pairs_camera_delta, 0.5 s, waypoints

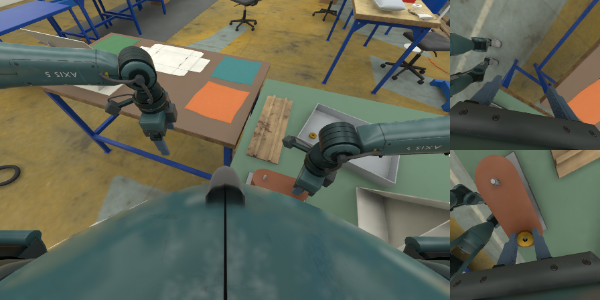R 215 105 496, 0 58 82, 56 -68 48, 29. L -166 -35 496, 0 57 82, -4 -82 57, 86. Base. Head 0 55. Camera 1420, 0 -57 -82

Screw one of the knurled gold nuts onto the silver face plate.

R: position x=+0 y=+2 z=+2 grip=-28 | L: position x=+0 y=+0 z=+0 | base forward=+0 left=+0 turn_left=+0.0 | head pan=+0.0 tilt=-0.1
